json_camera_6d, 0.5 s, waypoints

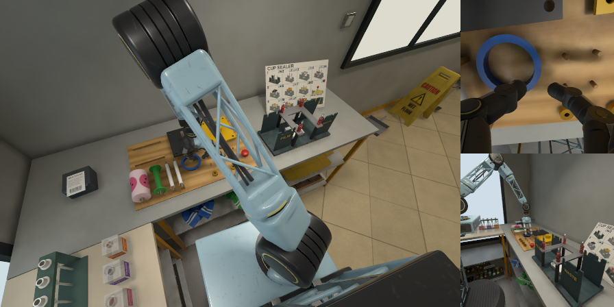R -164 17 1000, 1 60 80, 97 -19 14, 28, tips 0 -27 176, 30 122 159, 0 25 178, -30 125 157. Base. Head -19 53. Camera 887, 0 -60 -80
{"arm": {"position": [-0.164, 0.017, 1.000], "rotation": [-0.233, -0.774, 0.589, 0.973, -0.189, 0.136], "gripper": 0.028, "thumb": [0.000, -0.027, 0.176], "index": [0.030, 0.122, 0.159], "middle": [0.000, 0.025, 0.178], "ring": [-0.030, 0.125, 0.157]}, "base": [0.000, 0.000, 0.000], "head": [-0.335, 0.927]}

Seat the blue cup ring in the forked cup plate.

{"arm": {"position": [-0.166, 0.013, 1.007], "rotation": [-0.084, -0.793, 0.604, 0.996, -0.070, 0.047], "gripper": 0.028, "thumb": [0.000, -0.027, 0.176], "index": [0.030, 0.126, 0.155], "middle": [0.000, 0.025, 0.178], "ring": [-0.030, 0.124, 0.157]}, "base": [0.000, 0.000, 0.000], "head": [-0.335, 0.927]}
